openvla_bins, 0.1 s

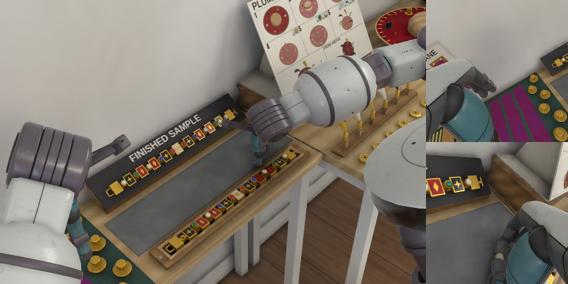R 126 40 1354, -6 74 67, 27 -63 73, 0, tips 24 42 132, 27 70 135, 9 53 88. L -251 134 808, 5 76 64, 73 42 -55, 119, tips 22 14 152, 30 -130 154, 6 -130 154. Base. Camera 1689, -5 -76 -64

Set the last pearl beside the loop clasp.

128 123 124 128 128 128 1 128 128 128 128 128 128 128 128 128 128 128 128 128 128 128 255 128 128 128 128 128 128 128 128 128 128 128 128
